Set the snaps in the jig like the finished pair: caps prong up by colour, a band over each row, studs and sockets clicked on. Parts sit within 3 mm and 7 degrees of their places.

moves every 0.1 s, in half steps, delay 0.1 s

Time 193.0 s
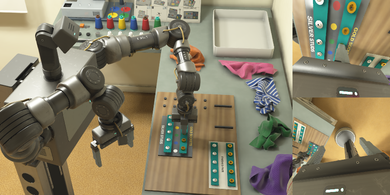C541 R473751474501600500423501437110e422680435 L537853594501600500599499489000e531756647

L468484503
L436484504
L414496508
L418508508
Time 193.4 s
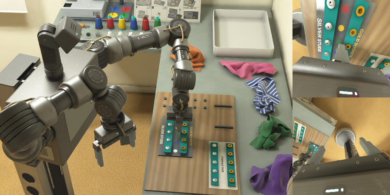C541 R474751474500600500423500437110e422680435 L529850595500600500599500489000e531755649

L448518505
L480522503
L498522500
L498524500
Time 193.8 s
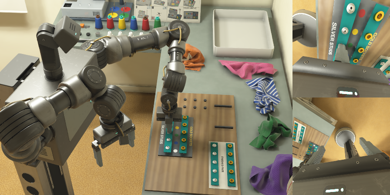C541 R473751474500600500423500437110e422680435 L521852596501600500599499489000e530758649

L498526500
hold
hold
L498508500
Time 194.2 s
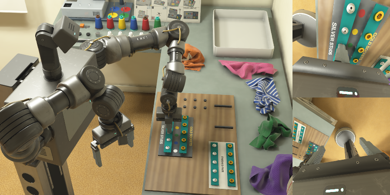C541 R473751474501600500423500437110e422680435 L521852596501600500599499489000e530758649

L498492504e500484504
L501486524e489480526
L505486544
L504498560
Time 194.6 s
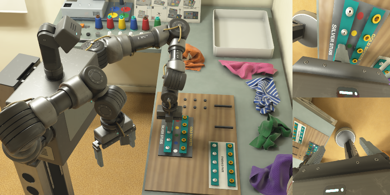C541 R474751474500600500423500437110e422680435 L521851598500600500599500489000e530756651

L504506558
L505518538
L504522514
L502522500
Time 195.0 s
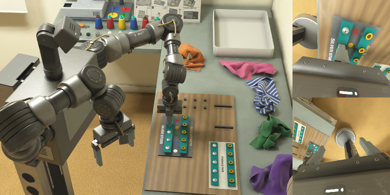C541 R473751474500600500423500437110e421680435 L522852608500600499599500489000e524756662

L502526500
hold
L502526502
hold
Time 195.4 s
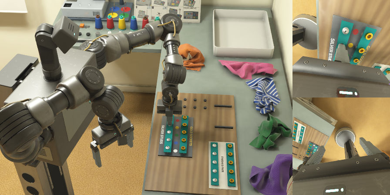C541 R473751473501600500423501437110e422680435 L522852607501600500599499489000e524757662

hold
hold
L502508502
L508494500
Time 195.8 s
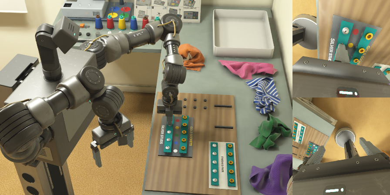C541 R473751473501600500423501437110e422680435 L522852607501600500599499489000e524757662

L534488497
L564488494
L580496490
L578506490e517494474
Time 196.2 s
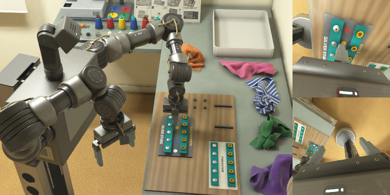C541 R474751474500600500423500437110e421680435 L530851607500600500599500489000e524756661

L552516493
L524522499
L504522500
L500524502
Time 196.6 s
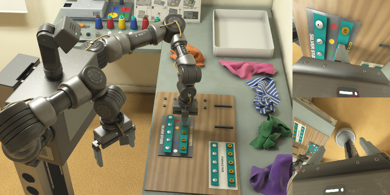C541 R473751474500600500423500437110e422680435 L539853606499600500599500489000e526755658

L500526502
hold
hold
hold
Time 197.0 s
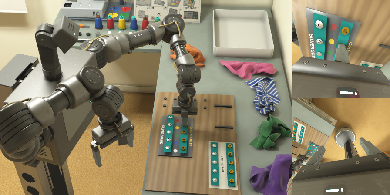C541 R473751473501600500423501437110e422680435 L539853606500600500599500489000e526756658

hold
L500508502
L502492504
L503486524
L503486544
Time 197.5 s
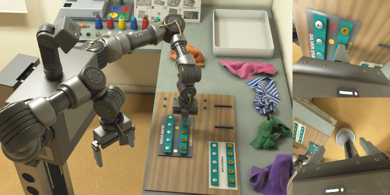C541 R474751474500600500423500437110e421680435 L539852606500600500599500489000e526755658

L500496558
L502506558
L505518538
L504522514
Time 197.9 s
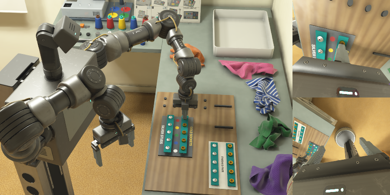C541 R473751474500600500423500437110e422680435 L540851617500600500599500489000e521755666

L502522500
L500524500
hold
L500526502
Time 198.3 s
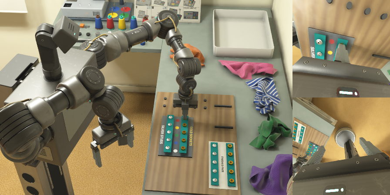C541 R473751473501600500423501437110e422680435 L540853618501600500599499489000e520756668

hold
hold
hold
L500506502
L496490502e498486504
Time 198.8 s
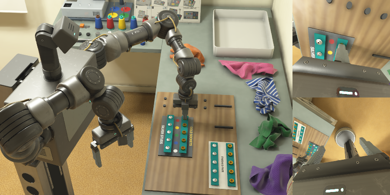C541 R473751473501600500423501437110e422680435 L540853618501600500599499489000e520756668

L468484505
L436484506
L414496508
L418506508
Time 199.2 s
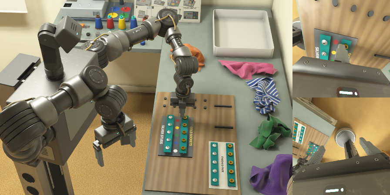C541 R474751474500600500423500437110e422680435 L534851619500600500599500489000e518754670

L446518506
L480522503
L498522500
L500526500
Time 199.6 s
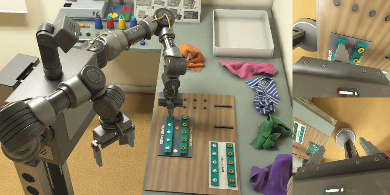C541 R473751474500600500423500437110e422680435 L523852620501600500599499489000e515756673

hold
hold
L500526502
L504502502500500500510
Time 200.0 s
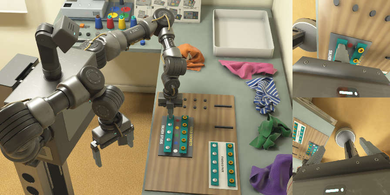C541 R473751473501600500423500437110e422680435 L523852620501600500599499489000e515757673

L504502502500500500505
hold
L502504500
hold
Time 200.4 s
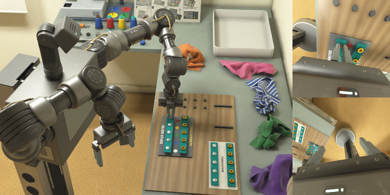C541 R474751474500600500423500437110e422680435 L524852620501600500599499489010e515757673

hold
L504482500
L506458502500500500540
L512434514500500500540
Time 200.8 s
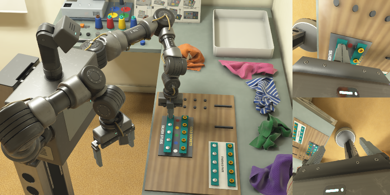C541 R473751474500600500423500437110e422680435 L523851620501600500599499489000e515756673

L517424530500500500540
L529430553500500500540e457458541
L540444569500500500540
L548458581500500500540
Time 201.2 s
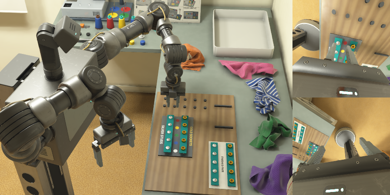C541 R473751474500600500423500437110e422680435 L527838625501600500599499489039e509750679

L550466583500500500540
L544472575500500500540
L536478563502500500528
L525484545
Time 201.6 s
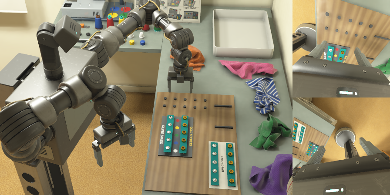C541 R474751474500600500423500437110e422679434 L536830641500600499599499489096e500748687

L517490529e492492506
L510496512
L504498504
hold
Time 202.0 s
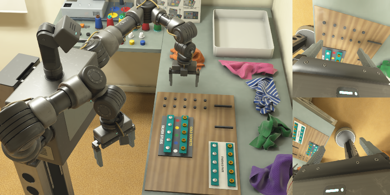C541 R474751474500600500423500437110e422680435 L540828648500600500599500489110e498748688

hold
hold
hold
hold
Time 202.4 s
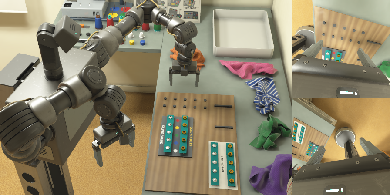C541 R473751474500600500423500437110e422680435 L540828648500600500599500489110e498748688

hold
hold
hold
hold
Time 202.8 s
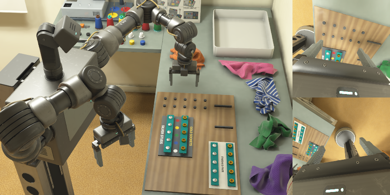C541 R473751474500600500423500437110e422680435 L540828648500600500599500489110e498748688

done
